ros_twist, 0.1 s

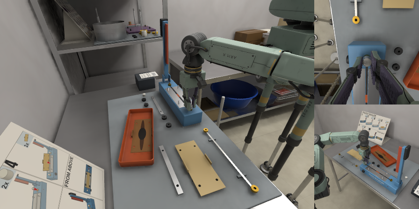R 617 116 905, 0 0 -100, 96 27 0, 17. Base. Camera 749 674 1281, 2 -84 -55, -100 2 -6

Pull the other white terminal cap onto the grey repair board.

twist: {linear: {x: 0.000, y: 0.004, z: 0.019}, angular: {x: 0.00, y: 0.00, z: 0.00}}
gripper: {position: 0.000}
cmd_vel: {linear: {x: 0.000, y: 0.000}, angular: {z: 0.00}}
